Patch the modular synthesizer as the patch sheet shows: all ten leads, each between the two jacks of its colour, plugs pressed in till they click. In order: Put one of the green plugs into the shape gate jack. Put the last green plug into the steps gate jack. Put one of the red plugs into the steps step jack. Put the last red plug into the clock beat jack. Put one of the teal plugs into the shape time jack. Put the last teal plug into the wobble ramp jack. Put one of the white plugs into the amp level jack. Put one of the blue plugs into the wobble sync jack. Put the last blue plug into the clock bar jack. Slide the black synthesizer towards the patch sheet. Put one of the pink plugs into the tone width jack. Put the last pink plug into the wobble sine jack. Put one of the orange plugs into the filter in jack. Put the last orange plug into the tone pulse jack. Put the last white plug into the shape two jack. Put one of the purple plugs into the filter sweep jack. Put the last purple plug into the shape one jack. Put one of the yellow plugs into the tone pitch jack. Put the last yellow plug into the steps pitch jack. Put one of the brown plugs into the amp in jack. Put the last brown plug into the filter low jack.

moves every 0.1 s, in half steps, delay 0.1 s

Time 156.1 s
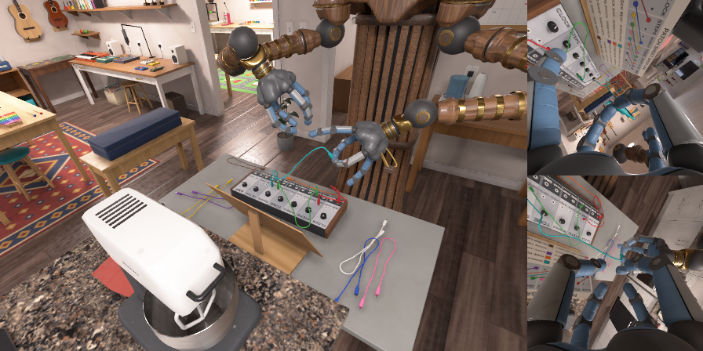C536 R522597448555583490545460420052t500464679i536500679m500536679r464500679e464574551 L545631442420557516481500402003t500512663i616500677m500489663r384500677e703573413

R528536497
R535548498
R544562494e511536490
R552572492e513538489
R552572492e514540488
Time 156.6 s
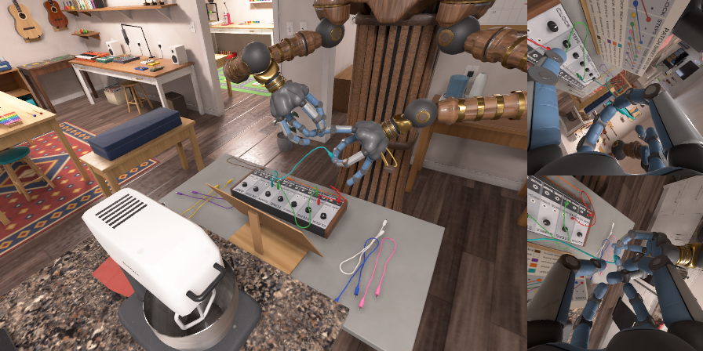C536 R532610445556582489544460419052t500464679i536500679m500536679r464500679e466583549 L545631442420557516481500402003t500512663i616500677m500489663r384500677e703573413

R548566494e516542488
R537552497e514534488
R526536498e510522493
R513518500
hold
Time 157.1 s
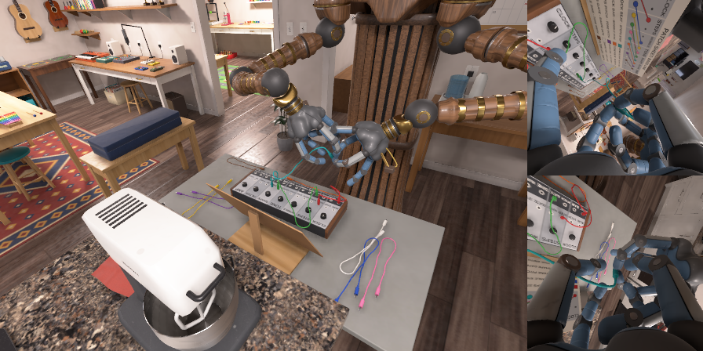C536 R542625443556582489544460419052t500464679i536500679m500536679r464500679e469590547 L545631442420557516481500402003t500512663i616500677m500489663r384500677e703573413

hold
hold
hold
hold
R500498504 L500498504
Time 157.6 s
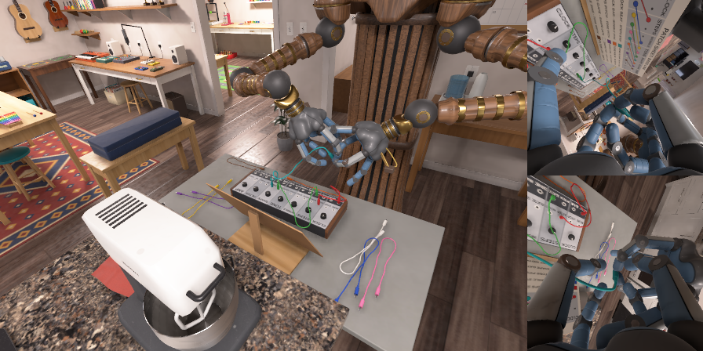C536 R542625443556582489544460419052t500464679i536500679m500536679r464500679e469590547 L545631442420557516481500402003t500512663i616500677m500489663r384500677e703573413

hold
R500498504
hold
L499498503
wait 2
Rt500506500i495500500m500495500r505500500
hold
Rt500506500i495500500r505500500
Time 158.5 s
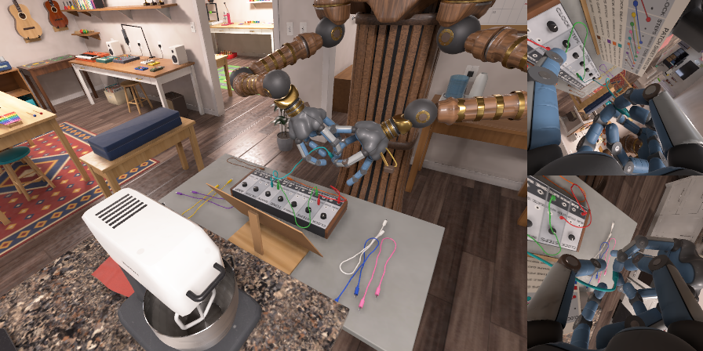C536 R542625443556582489544460419047t500467679i534500679m500534679r466500679e469590547 L545631442420557516481500402003t500512663i616500677m500489663r384500677e703573413

Rt500506500i495500500m500495500r505500500
Rt500506500i495500500m500495500r505500500
Rt500506500i495500500m500495500r505500500
Rt500506500i495500500m500495500r506500500
Rt500506500i495500500m500495500r506500500
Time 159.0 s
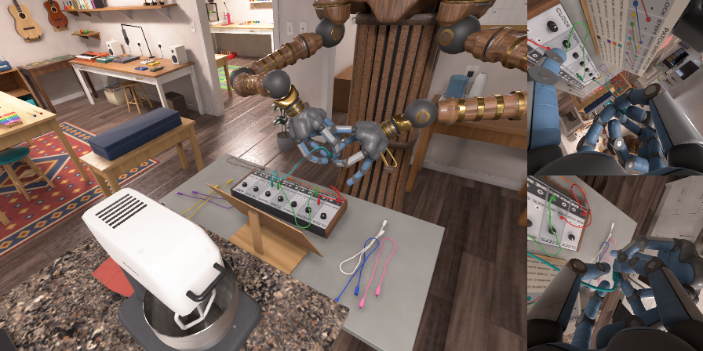C536 R542625443556582489544460419031t500476679i527500679m500527679r473500679e469590547 L545631442420557516481500402003t500512663i616500677m500489663r384500677e703573413

Rt500506500i494500500m500495500r506500500
Rt500506500i494500500m500494500r506500500
Rt500506499i494500499m500494499r506500499
Rt500506499i493500499m500494499r506500499
Rt500506499i494500499m500493499r506500499
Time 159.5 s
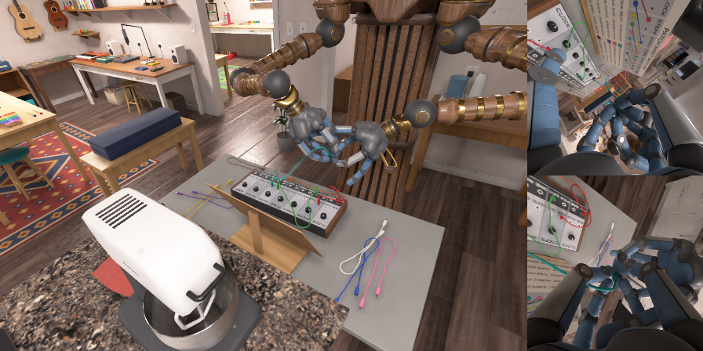C536 R542625443556582489544460419016t500485679i520500679m500521679r482500679e469590547 L545631442420557516481500402003t500512663i616500677m500489663r384500677e703573413

Rt500501500i495500500r505500500
Rt500499500i495500500m500495500r505500500 L500498504
Ri495500500m500497500r499500500
Ri494500499m500500499
Rt500515492i481501488m500481489r520501488
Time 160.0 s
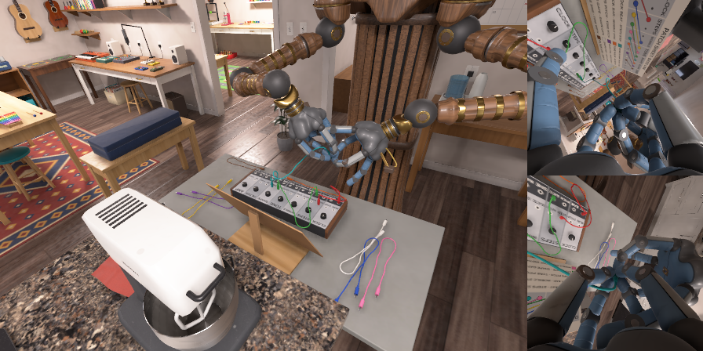C536 R542625443556582489544460419010t500486679i514500680m500516680r485500680e469590547 L545631442420557516481500402003t500512663i616500677m500489663r384500677e703573413

Rt500529480i462501469m500462470r541500469
Rt500539468i450500449m500449452r553500450
Rt500533474i455500458m500455460r547500458
Rt500528480i461500467m500461468r541500467
Rt500526481i463501469m499463470r539500469
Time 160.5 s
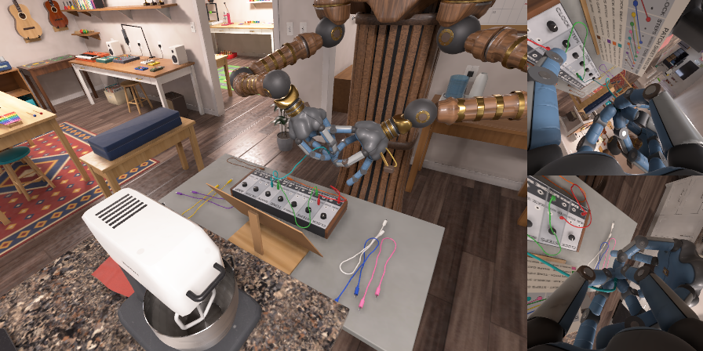C536 R542625443556582489544460419004t500489678i512500678m500513678r488500678e469590547 L545631442420557516481500402003t500512663i616500677m500489663r384500677e703573413

hold
hold
Lt500504500i494500502m500503495r506500502
Lt500510507m500484508
Lt500513507m500481511
Lt500511506m500480511
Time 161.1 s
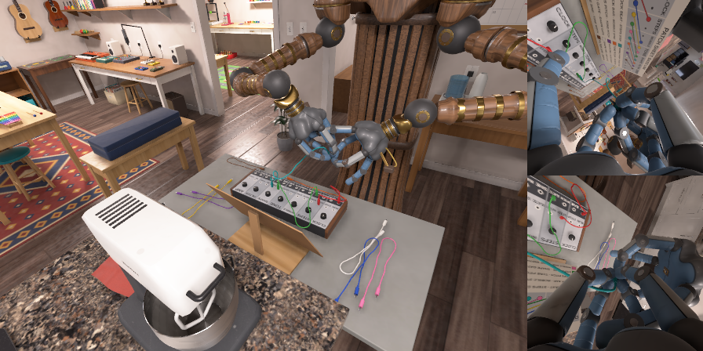C536 R542625443556582489544460419005t500489678i512500678m500513678r487500678e469590547 L545631442420557516481500402021t500520668i610500678m500479669r390500679e703573413

Lt500501502m500489507
Lt500496501m500499504
Lt500494501m500504503
Lt500497501m500504502
Lt500501504m500502503
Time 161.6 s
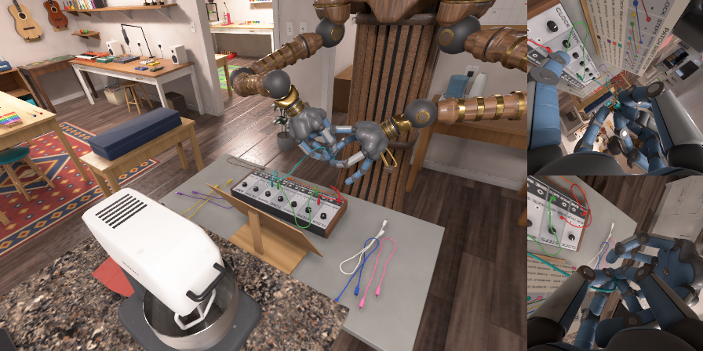C536 R542625443556582489544460419005t500489678i512500678m500513678r487500678e469590547 L545631442420557516481500402027t500519671i610500679m500472677r390500679e703573413

Lt500505506m500500502
Lt500507506
Lt500506504
R497498504 L505498502t500502499i530500485m500501490r471500485
R479498506 L526496498t500504488i535500479m500493488r465500480
R459498511 L553492494t500505486i525500485m500494487
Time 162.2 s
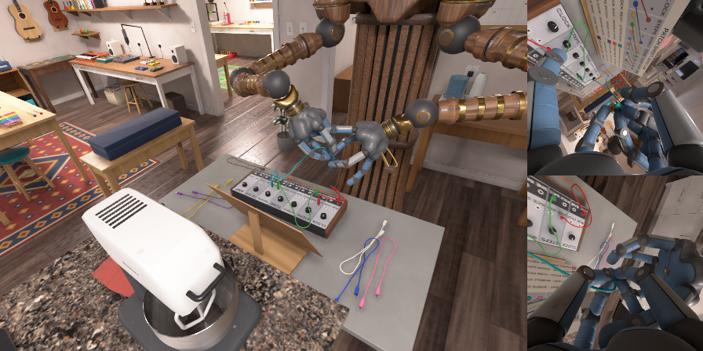C536 R540625443556582489544460419005t500489678i512500678m500513678r487500678e469590548 L548630442420557516481500402033t500526674i632500668m500474671r368500669e706572414

R443498515 L576490491i514500489m500495492r487500489
R436500516e489496523 L584492490
R449506514497496504500i463501470m500463471r540501468 L558502496504498496500t500501498r495500496
R462516510495492507500 L529518504508494489500r497500497
R453536510491484513500t500530478i459501464m500459466r544501463 L523540511514486479500
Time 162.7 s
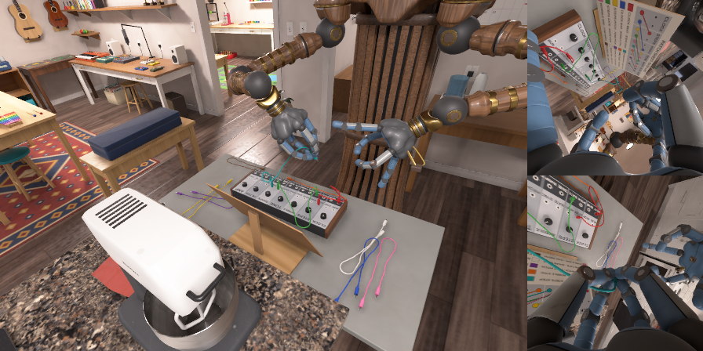C536 R526626446555583489547459422005t500489678i512500678m500513678r488500678e467590554 L564631440421559515483503401043t500531663i645500658m500469663r357500661e720561420

R436552514489474519500t500526481i463501469m499463471r540501468 L536560514519480471500r496500496
R427560523487468522500t500530478i459501464m499459466r544501463e494498519 L546570517521474465500r495500496
R429566533486466525500t500533474i455501458m499455460r547501457 L552574519522470463500r495500496
R448570553488466526500t500536470i452501452m499451454r551501450 L552576519522468463500r495500496
R474572569488466526500 L549576518519468462500r499500499
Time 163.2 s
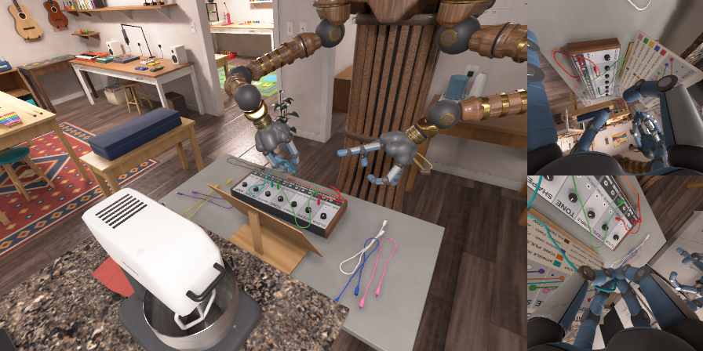C536 R508644454540592493575463445004t500490678i511500678m500513678r488500678e465593562 L577651443439579512513525404043t500532663i646500658m500469663r355500658e720569420

R504566581490464525500e492514555 L549578518514466462500r499500499
R527558587492462524500e493508553 L549578518513464462500
R544550590495462525500t500531475i456501460m499456461r546501458e495506545 L551578517513462462500
R555544589496462524500t500527481i462501469m499462470r541501467e498508537 L551578517511462463500
R556546586498462523500t500526481i464501470m499463471r540501468e497502526 L548580516507460465500
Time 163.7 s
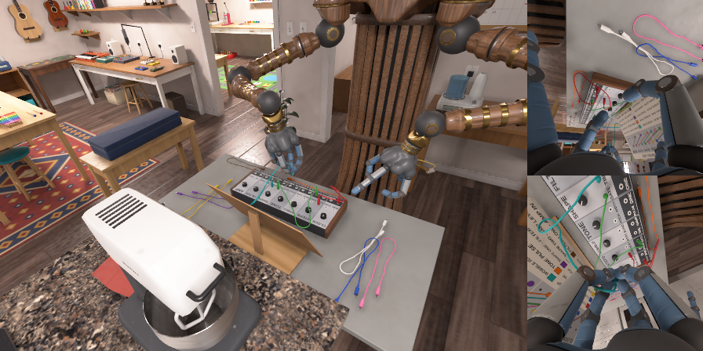C536 R515661477519598495596480479004t500490678i511500678m500514678r488500678e463596578 L592673447466594507554525420043t500531663i646500658m500469663r354500658e713579418

R554552582499462521500t500528479i461501467m499460468r542501465e499500516 L546582515503460465500
R551562575501462520500 L544584516500460464500
R546572566503462519500t500527480m499461469 L541584515499460467500
R530582543503472514500t500526481i463502470m499463471r540501468 L530582512497466472500
R514584520503484510500 L520578508497474477500
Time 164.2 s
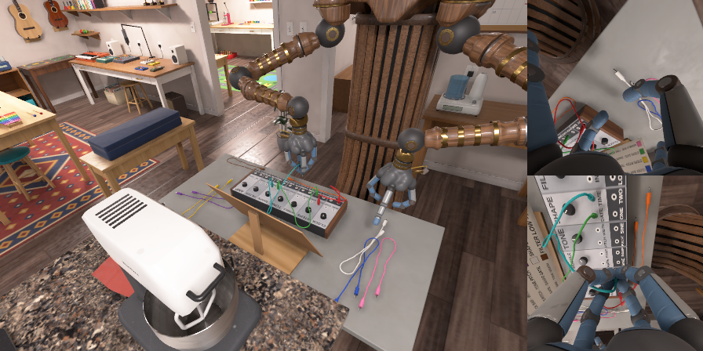C536 R526680496502600499599498512005t500489678i512500678m500514678r488500678e464599580 L605697450494600501585506447043t500531663i646500658m500469663r354500658e703595418

R504564507 L509560505498484487500
R501538502501498502500 L504536503
R501516502 L502516504
hold
hold
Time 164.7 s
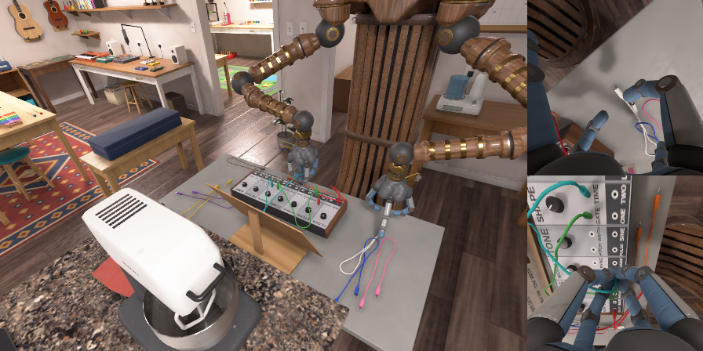C536 R527690496500600500599500516005t500489678i512500678m500514678r488500678e466603579 L606707451500600500588501453043t500531663i646500658m500469663r354500658e699601419

hold
L500498500
hold
L502498499
L502498499
hold
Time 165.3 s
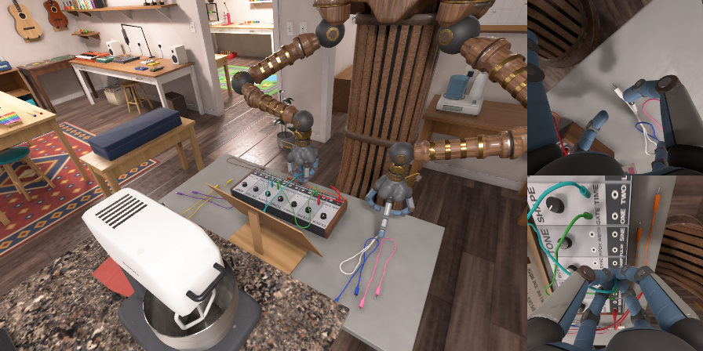C536 R527690496500600500599500515005t500489678i512500678m500514678r488500678e466603579 L606706450499600500588501453043t500531663i646500658m500469663r354500658e699601419

hold
R500512500
R498524501501500497500
R498526501
R500520500
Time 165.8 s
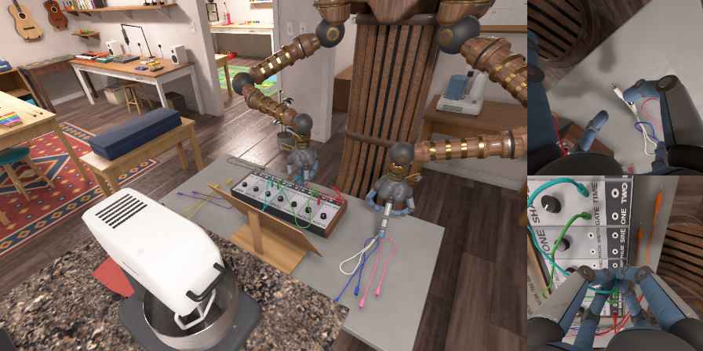C536 R526694496501600501599499515005t500489678i512500678m500514678r488500678e467605579 L606706450499600500588501453043t500531663i646500658m500469663r354500658e699601419

R501512502500500500500
R503506501
R503504501
R503504501
R501506502
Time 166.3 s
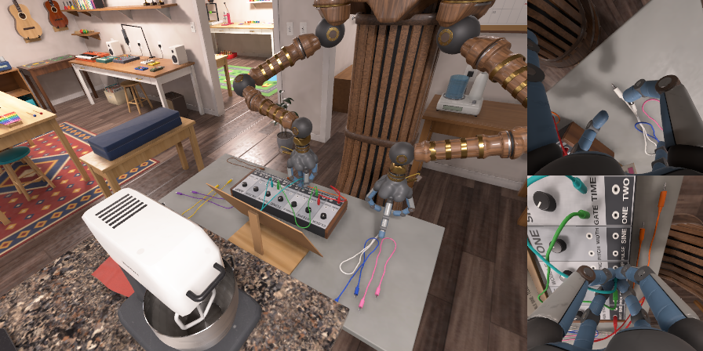C536 R527697496501600501599499515005t500489678i512500678m500514678r488500678e467606579 L606706450499600500588501453043t500531663i646500658m500469663r354500658e699601419

R501506502
R501504502t500528479i461502467m499461468r542502464
R501504502500500500500t500527480i461502468m499461469
Rt500529478i459502464m499458466r544501461
Rt500532474i455502458m499455460r548501455
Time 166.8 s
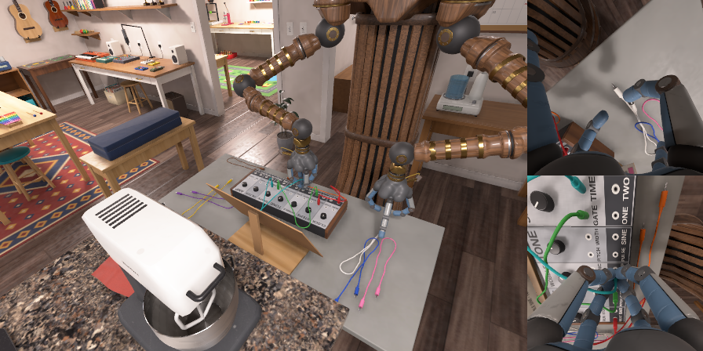C536 R526698496501600501599499515004t500490678i512500678m500514678r488500678e467607579 L606706450499600500588501453043t500531663i646500658m500469663r354500658e699601419

Rt500535471i452502453m499451454r551501449
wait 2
R501506502
R501510502
R500512500
R501512502
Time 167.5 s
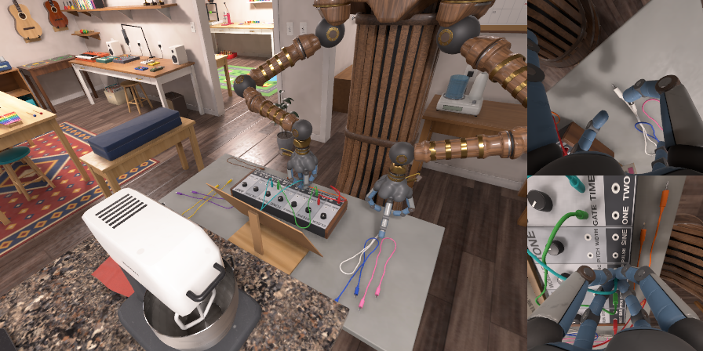C536 R526699496501600501599499515004t500490677i511500678m500514678r488500678e468607579 L606706450499600500588501453043t500531663i646500658m500469663r354500658e699601419

R503516501
R503518501
hold
Rt500535471i452500452m500451453r550500452
R501506502
R501502502
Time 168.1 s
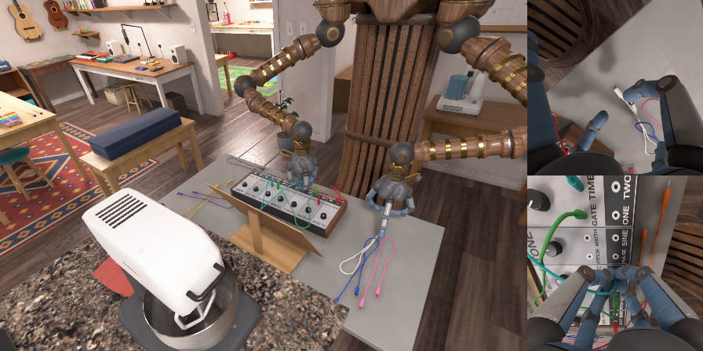C536 R526700496501600501599499515004t500490677i511500678m501514678r488500678e468608579 L606707450499600500588501453043t500531663i646500658m500469663r354500658e699601419

hold
R503502501
hold
hold
L504514500499516498500t500495500m500505500
L507532501499530498500
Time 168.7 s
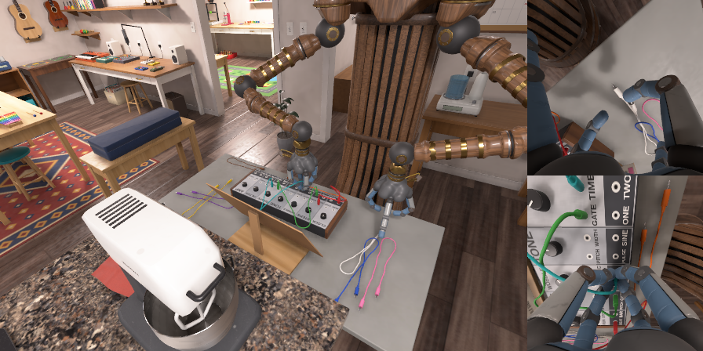C536 R526700496501600501599499515004t500490677i511500678m501514678r488500678e468608579 L606708450500600500586500449042t500531663i646500658m500469663r354500658e698600419

L505542502500530500500t500495500m500505500
L505546502500524500500t500495500m500505500
L504540503500514500500t500496500m500505500
L501532502t500496500m500505500
L501520502t500496500m500505500
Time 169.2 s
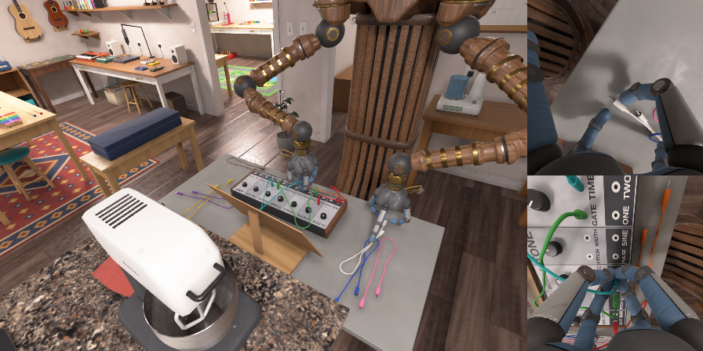C536 R526700496501600501599499515004t500490677i511500678m501514678r488500678e468608579 L607719450500600500575500434026t500523663i646500658m500477663r354500658e695603419

Lt500496500m500505500
L501500502t500495500m500505500
Lt500495500m500505499
Lt500495500m500505499
Lt500495500m500505500
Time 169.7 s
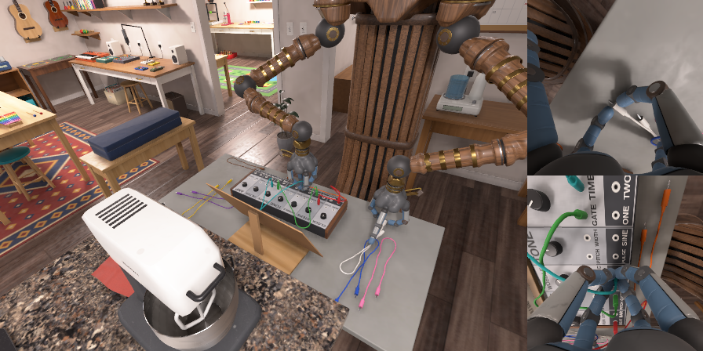C536 R526700496501600501599499515004t500490677i511500678m501514678r488500678e468608579 L607720450500600500575500434012t500516663i646500658m500484663r354500657e695603419

Lt500495500m500505500
Lt500495500m500505500
Lt500499500m500502499
Lt500497497i498500502m500505496r502500502
Lt500496497i495500505m500507495r504500504
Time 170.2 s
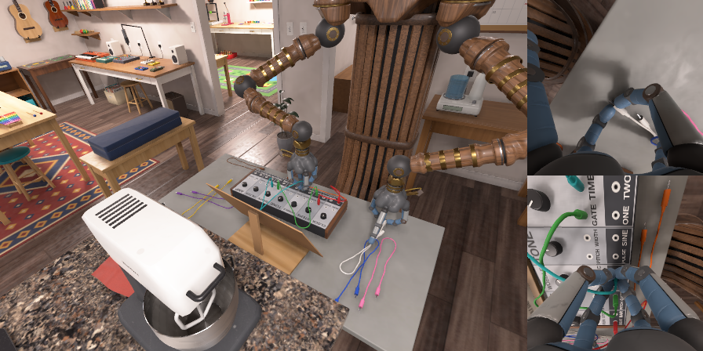C536 R526700496501600501599499515004t500490677i511500678m501514678r488500678e468608579 L607720450500600500575500434005t500512663i645500658m500487663r354500657e695603419

L501498502i494500505
L501494502
L501490502t500495497i498500501m500508495
L501482502501502502500t500495496i498500502r502500502
L502474499502506504500t500494496i498500502m500509494
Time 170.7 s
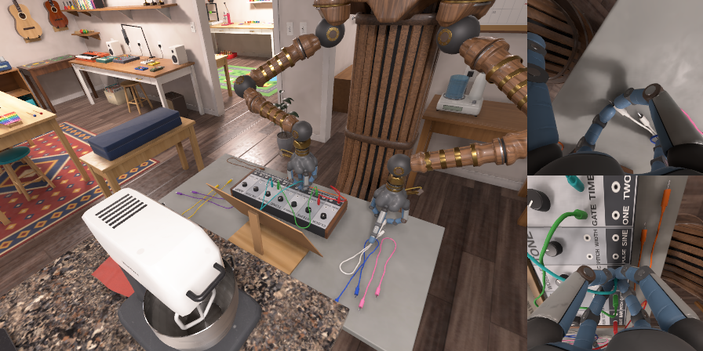C536 R526700496501600501599499515004t500490677i511500678m501514678r488500678e468608579 L607718451500600500575500434004t500512663i640500663m500488663r358500661e695602419

L501468497503508505500t500494495i497500502m500510493r502500501
L501458497504512507500t500493495i499500500m499511492
L501450497504514509500i499500500m499512492e514452488
L502442495505516511500t500492494i499500501m499512491r498500498
L502436495506520513500i498500502m500513490
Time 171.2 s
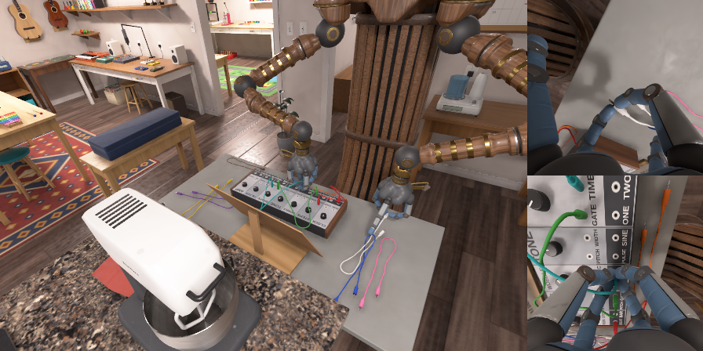C536 R526700496501600501599499515004t500490677i511500678m501514678r488500678e468608579 L607706449493600504566508425004t500512663i637500665m500488664r365500667e701590416

L504428494504522513500
L506420490504524516500t500491493i497500502m500515489r496500496
L509414487505528520500
L512408483506532521500t500490492i498500501m499516488r496500497
L514404479505534524500t500489491i499500501m499517487
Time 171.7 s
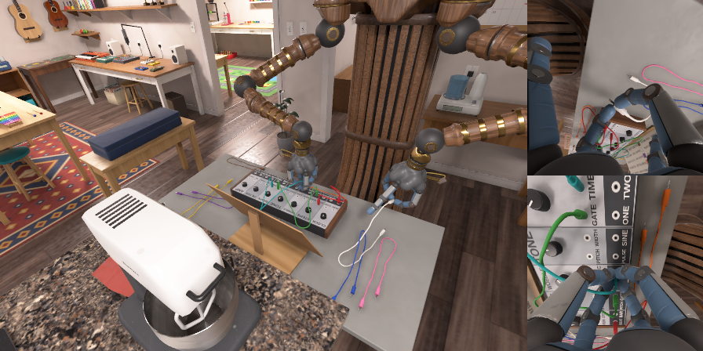C536 R526700496501600501599499515004t500490677i511500678m501514678r488500678e468608579 L608683446478597512542520412004t500512663i633500667m501488664r367500668e714568417

L518402478506534526500
L522408476504534527500t500488490i498500501m499518485
L522414473502532526500e574456550
L524414472503532528500i498500501m499519484r499500499e594518567
Rt500536470i452502452m499451453r550500451 L530410470502534530500t500487489i499500501m499520483e606572584
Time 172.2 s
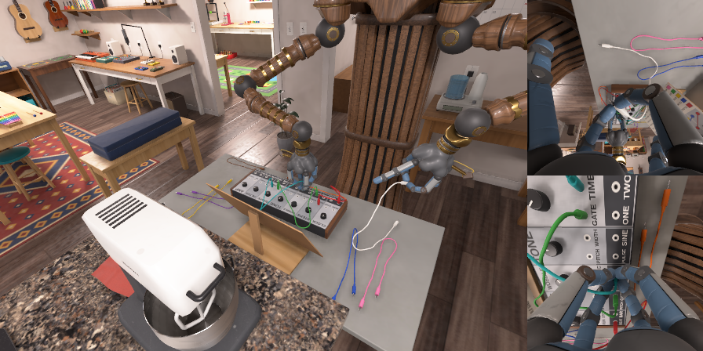C536 R526700496501600501599499515004t500490677i511500678m501514678r488500678e468608579 L613657440461589524506528404004t500512663i631500669m501488664r364500666e736553431

Re501500497 L535408467500534531500e592572582
L535406467499532534500t500486488i498500501m499521481e569552571
L533404468499532534500e548542556
L534406470498530532500t500485487i498500501m499523480r497500498e534544546
L532408471497526530500e524538535
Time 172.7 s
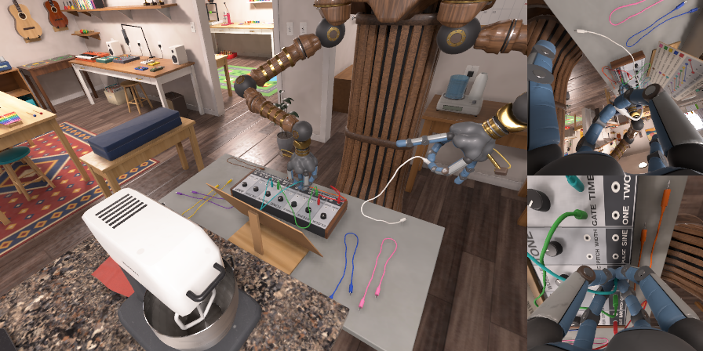C536 R526700496501600501599499515004t500490677i511500678m501514678r488500678e468607579 L623631431445576536469521408004t500511663i629500670m501488664r367500668e755566450

L531412473498524528500t500484486i498500501m499524478r498500498e513534522
L529418477498522523500e506532513
L525424479497518521500t500483485i498500501m499525477e502534508
L520432481497516521500e492558502
L517438485498514519500t500482484i498500501m499526475r496500497e483578497
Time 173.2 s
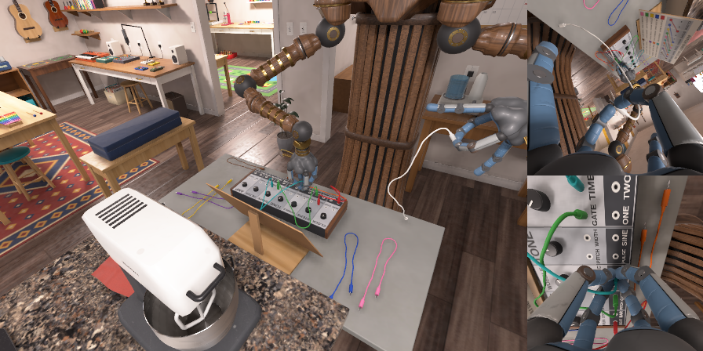C536 R526700496501600501599499515004t500490677i511500678m500514678r488500678e468607578 L630608424437564544448508415004t500511663i627500671m501488664r370500670e757575455

L513444491499510516500e477578494
L510448493499508512500t500482483m499528474r496500497e474564488
L505456497500508509500t500481483i498500501m499528473e471552483
L502462499501506506500e471544481
L501470502t500480482i498500502m499529472r497500498e474536484
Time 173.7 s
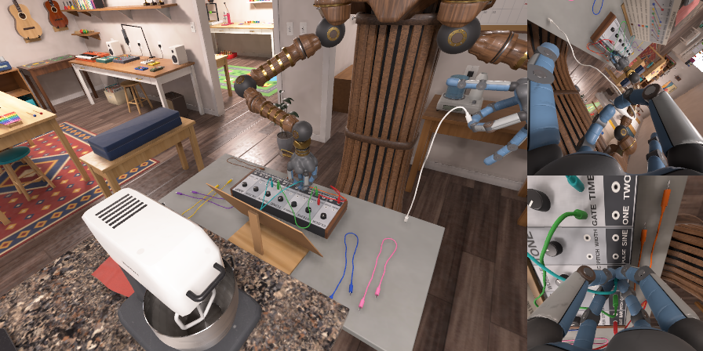C536 R526700496501600501599499515004t500490677i511500678m501514678r488500678e468607579 L633595422434558548441500419004t500511663i624500672m501488664r371500671e752591453

L499476503501502502500t500480481i498500502m499530471e479524486
L499482503e483518488
L499490503t500479480i497500501m499531469e484520490
L499496503e488516493
Lt500479479m499532467r500500499
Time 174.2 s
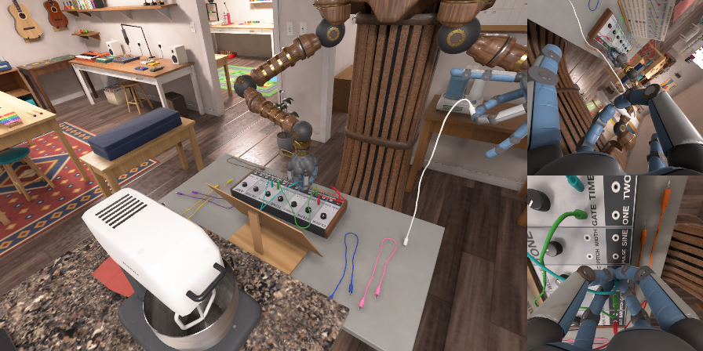C536 R526700496501600501599499515004t500490677i511500678m501514678r488500678e468607578 L633591422434557548441500419004t500511663i621500675m501488664r369500670e748596451

Lt500478479i499500501
L500498504t500478478i499500501m499533466
hold
Lt500477477i498500501m499534464r496500497
hold
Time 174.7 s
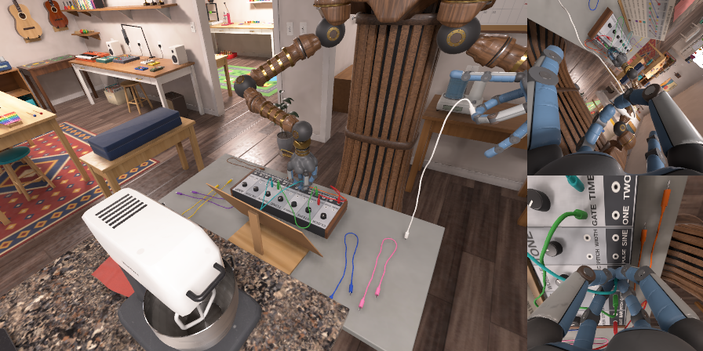C536 R526700496501600501599499515004t500490677i511500678m501514678r488500678e468607578 L633591422434557549441500419004t500511663i620500675m501488664r375500673e748596451

L498498505t500476476i497500501m499535462r495500497
hold
hold
hold
hold
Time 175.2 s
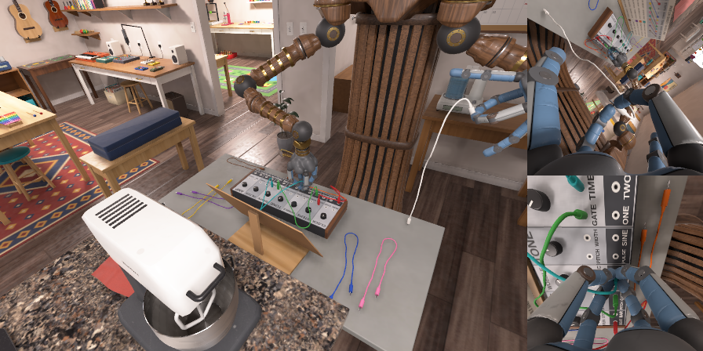C536 R526700496501600501599499515004t500490677i511500678m501514678r488500678e468607578 L632591422434557549441500419004t500511663i617500676m501488664r370500671e748597451

Lt500476475i499500501m499536461r501500500
hold
Ri452501453r550501451
Li499500500r504500502
Lr507500504
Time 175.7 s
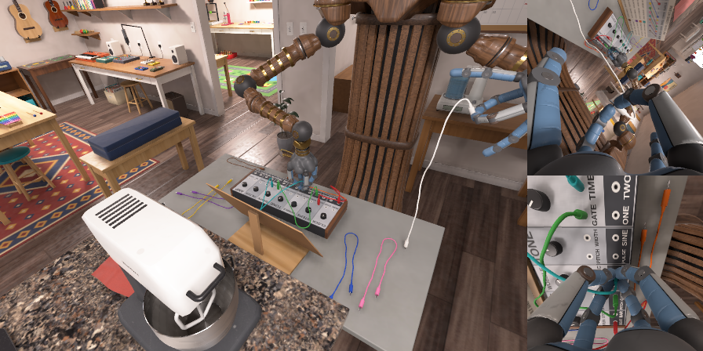C536 R526700496501600501599499515004t500490677i511500678m501514678r488500678e468607578 L632591422434557549441500419004t500511663i616500677m501488664r372500671e748597451

hold
Lr506500503
hold
hold
Lr503500501
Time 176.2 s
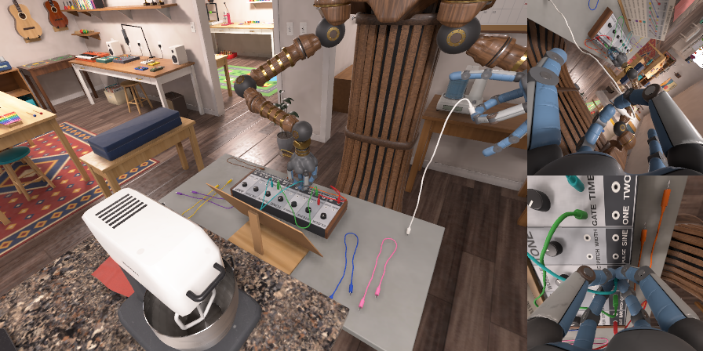C536 R526700496501600501599499515004t500490677i511500678m501514678r488500678e468607578 L632591422434557549441500419004t500511663i615500677m501488664r381500676e748597451

hold
Lr503500501
hold
hold
hold
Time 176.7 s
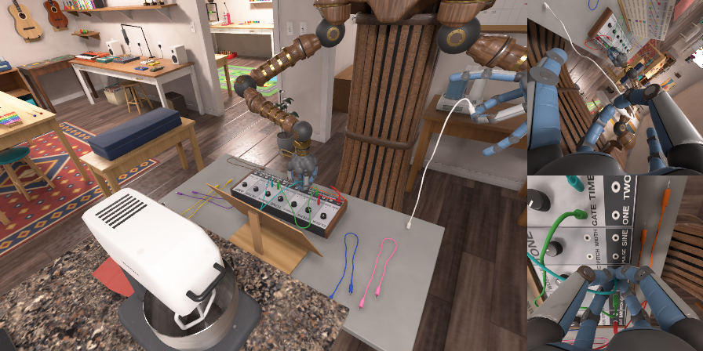C536 R526700496501600501599499515004t500490677i511500678m501514678r488500678e468607578 L632591422434557549441500419004t500511663i615500677m501488664r384500677e748597451

hold
hold
hold
hold
hold
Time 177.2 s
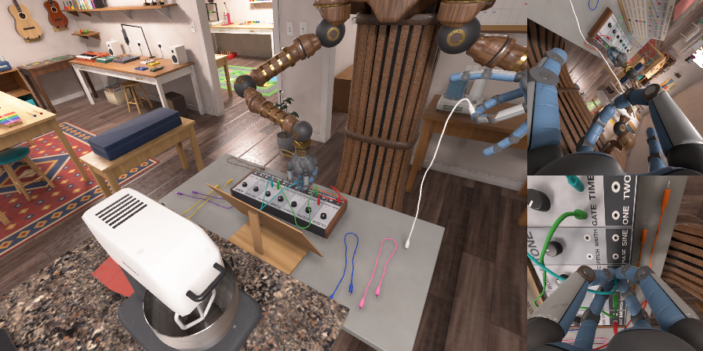C536 R526700496501600501599499515004t500490677i511500678m501514678r488500678e468607578 L632591422434557549441500419004t500511663i615500677m501488664r384500677e748597451

hold
hold
hold
hold
hold
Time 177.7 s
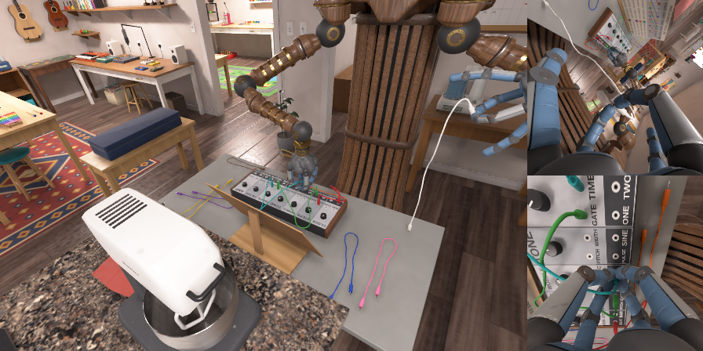C536 R526700496501600501599499515004t500490677i511500678m501514678r488500678e468607578 L632591422434557549441500419004t500511663i615500677m501488664r384500677e748597451

hold
hold
hold
hold
hold
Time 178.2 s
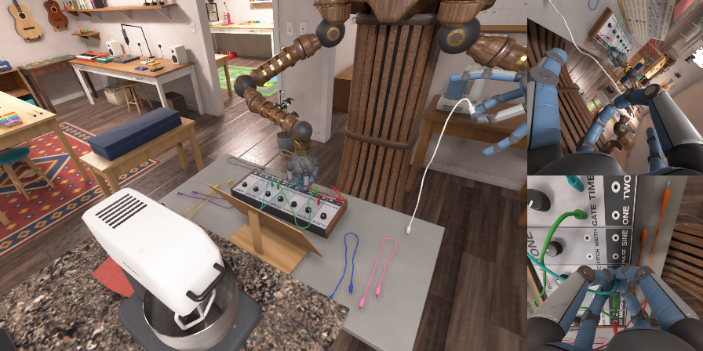C536 R526700496501600501599499515004t500490677i511500678m501514678r488500678e468607578 L632591422434557549441500419004t500511663i615500677m501488664r384500677e748597451

hold
hold
hold
hold
hold
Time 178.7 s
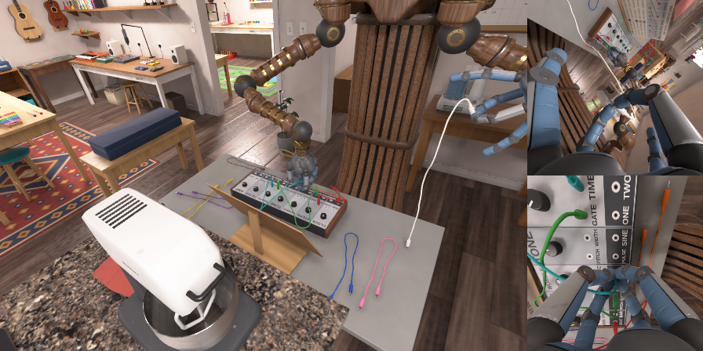C536 R526700496501600501599499515004t500490677i511500678m501514678r488500678e468607578 L632591422434557549441500419004t500511663i615500677m501488664r384500677e748597451

hold
hold
hold
hold
hold
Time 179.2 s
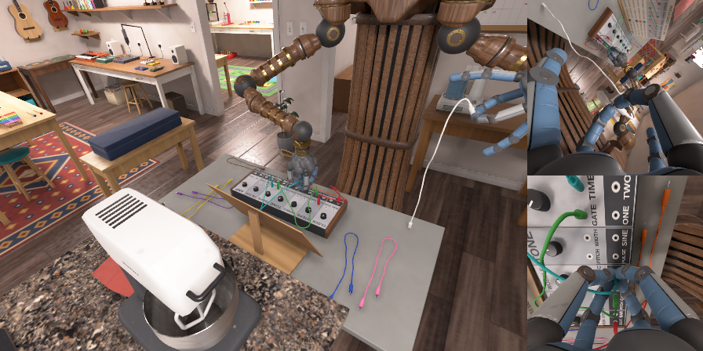C536 R526700496501600501599499515004t500490677i511500678m501514678r488500678e468607578 L632591422434557549441500419004t500511663i615500677m501488664r384500677e748597451

hold
hold
hold
hold
hold
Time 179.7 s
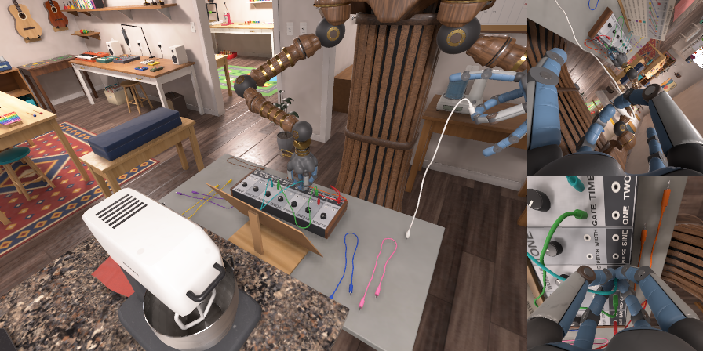C536 R526700496501600501599499515004t500490677i511500678m501514678r488500678e468607578 L632591422434557549441500419004t500511663i615500677m501488664r384500677e748597451

R499500503
hold
hold
hold
hold
